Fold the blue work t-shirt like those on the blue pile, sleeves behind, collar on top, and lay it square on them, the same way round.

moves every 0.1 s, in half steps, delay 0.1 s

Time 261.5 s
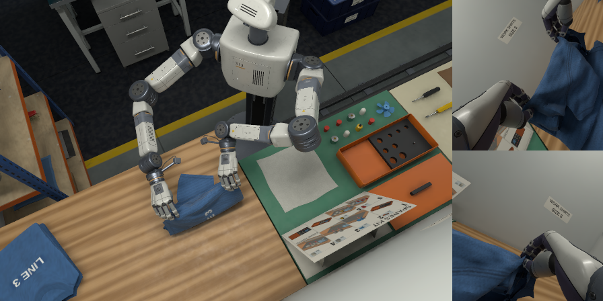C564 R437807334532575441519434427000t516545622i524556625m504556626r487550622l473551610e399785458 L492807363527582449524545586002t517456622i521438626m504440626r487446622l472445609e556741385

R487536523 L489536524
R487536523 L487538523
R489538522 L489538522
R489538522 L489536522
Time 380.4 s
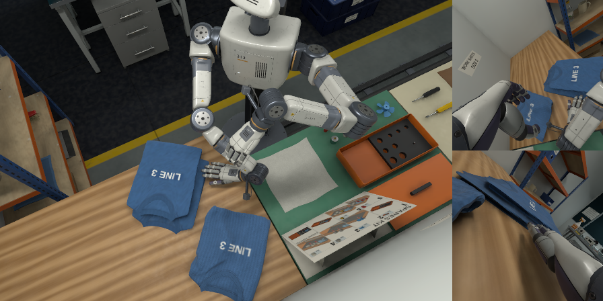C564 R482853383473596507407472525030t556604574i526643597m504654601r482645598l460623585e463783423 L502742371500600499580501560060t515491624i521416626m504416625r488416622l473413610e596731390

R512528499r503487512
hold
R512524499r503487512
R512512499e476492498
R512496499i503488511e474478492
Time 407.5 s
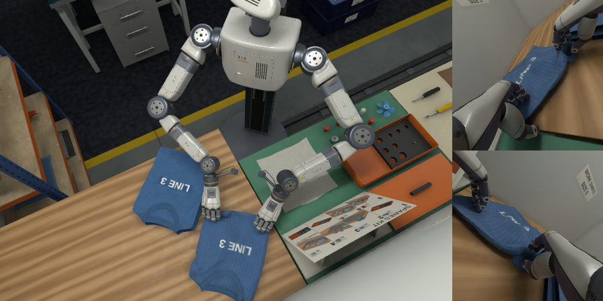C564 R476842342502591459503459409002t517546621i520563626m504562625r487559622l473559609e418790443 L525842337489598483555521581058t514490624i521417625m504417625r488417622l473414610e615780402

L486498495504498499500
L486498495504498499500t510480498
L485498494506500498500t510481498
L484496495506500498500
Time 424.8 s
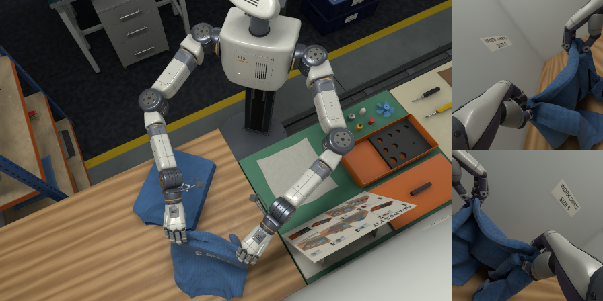C564 R448799311506588453511453412003t516540623i521559625m505558625r487555623l473555609e417765433 L502799296468588465560547565001t516458623i519440626m504445625r488450622l473447610e589764387

hold
hold
hold
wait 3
R496494495497502500500 L500496493498500501500
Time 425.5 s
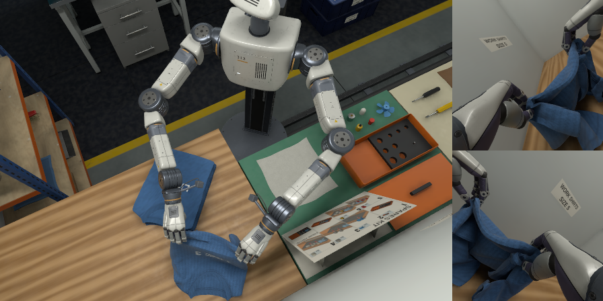C564 R449799311506588453511453412003t516540623i521559625m505558625r487555623l473555609e418765433 L502799296468588465560547565001t516458623i519440626m504445625r488450622l473447610e589764387

R493490488 L496490488497498502500
R492488483494502499500 L492488483495498504500
R492486483494502499500 L494486482495498504500
R492488483493502500500 L494488482495498504500
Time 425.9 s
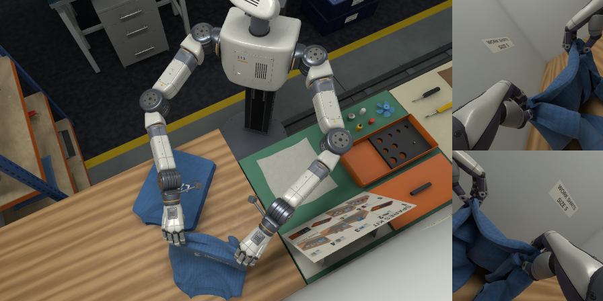C564 R448797308506587451510451414003t516540623i521559625m505558625r487555623l473555609e419764432 L501797293467587463559549564001t516458623i519440626m504445625r488450622l473447610e588764387

R492486483493502500500 L492488483496498505500
R494488482493502500500 L492488483495498504500
R492488483494504499500 L495488484495498504500
R492486483494502499500 L494486482494498505500
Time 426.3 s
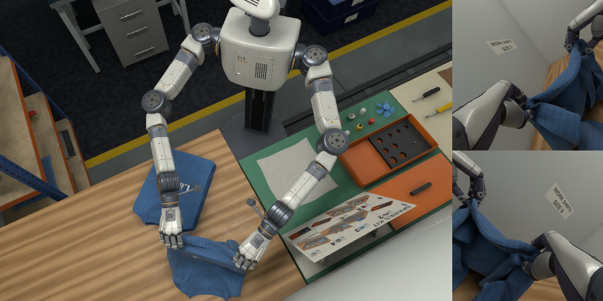C564 R446795305505585447509447416003t516540623i521559625m505558625r487555623l473555609e421764431 L500795290465585460556553563001t516458623i519440626m504445625r488450622l473447610e585764386

R494486485494502499500 L495488484
R496492491 L497492490497498502500
L499496496498498501500
R497500500
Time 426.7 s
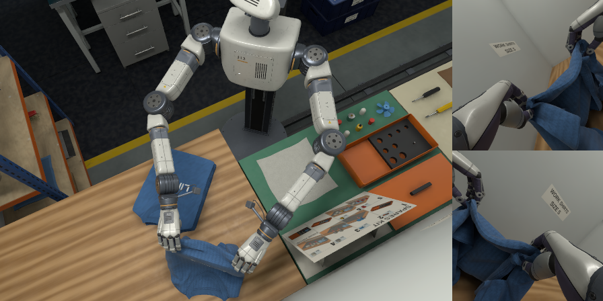C564 R445793302505583445508444417003t516540623i521559625m505558625r487555623l473555609e423764429 L499793287464583458554556563001t516458623i519440626m504445625r488450622l473447610e582764386

L500500500
hold
Li501522491
hold
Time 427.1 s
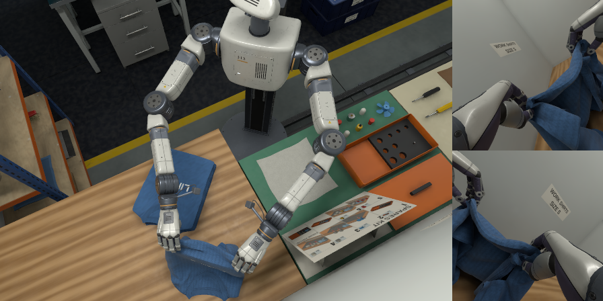C564 R445793302505583445508444417003t516540623i521559625m505558625r487555623l473555609e423764429 L499793287464583457554556563001t516458623i519440626m504445625r488450622l473447610e582764386

Ll500501500
Lm500507497r500501500
Lt503475487i495520492
Lm501507497
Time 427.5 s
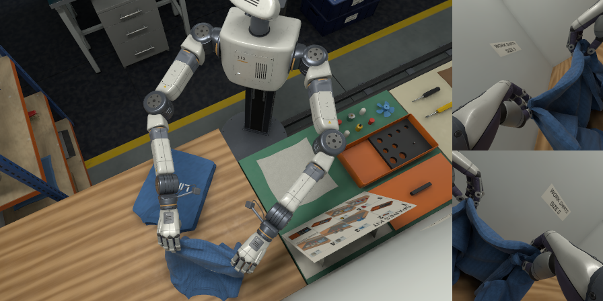C564 R445793302505583445508444417003t516540623i521559625m505558625r487555623l473555609e423764429 L499793287464583457554556563000t516455622i525442626m503447624r488450622l473448610e582764386

hold
Li494520491l500501500
Lt503475487
Li495521491
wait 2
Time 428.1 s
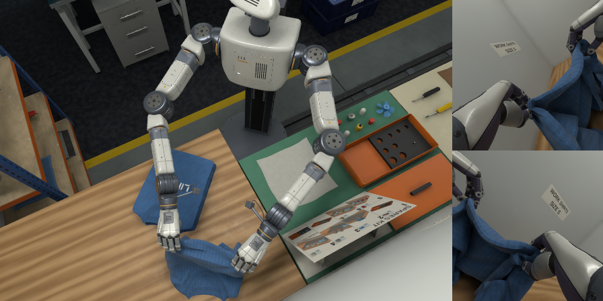C564 R445793302505583445508444417003t516540623i521559625m505558625r487555623l473555609e423764429 L499793287464583457554556563000t515455622i520440626m504448624r488451622l472449610e582764386

hold
hold
hold
hold
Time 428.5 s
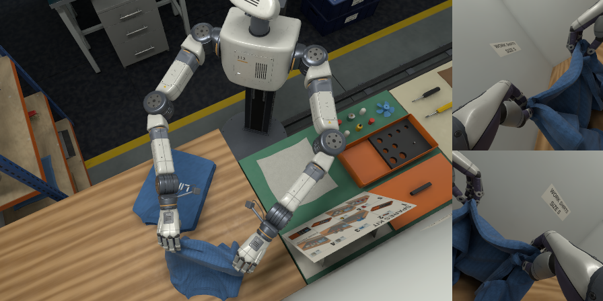C564 R445793302505583445508444417003t516540623i521559625m505558625r487555623l473555609e423764429 L499793287464583457554556563000t515455622i516440626m504448624r488451622l472449610e582764386

hold
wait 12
R488500504 L486498505
R473500508 L473498508e486492498
R464500509 L464496512e482490496
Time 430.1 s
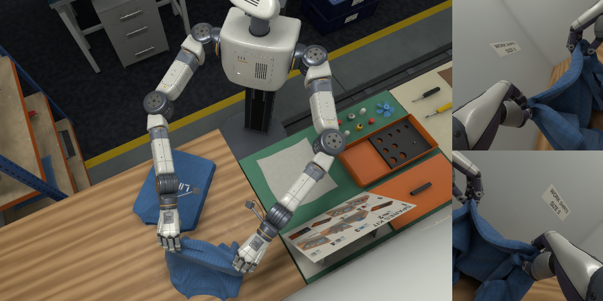C564 R445793302505583445508444417003t516540623i521559625m505558625r487555623l473555609e423764429 L498793287464583457554556563000t515455622i516440626m504448624r488451622l472449610e581764386

R466500511 L466496511e483492498
R467500512e478492511 L466496511
R467500512e478490511 L467498510
R467500510 L467498510
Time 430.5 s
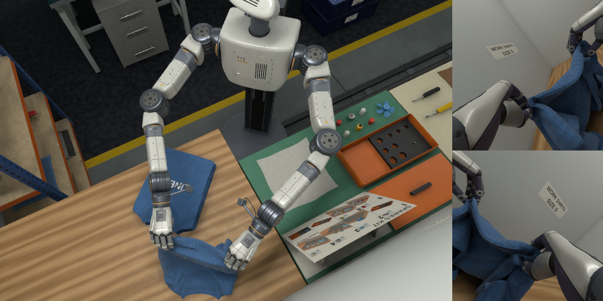C564 R438793304505583445508444417003t516540623i521559625m505558625r487555623l473555609e419763432 L491792289464583457554556563000t515455622i516440626m504448624r488451622l472449610e578762385

R466502511 L466498511
R467500510 L466496511
R466500511 L466498511
R467500510 L466496511
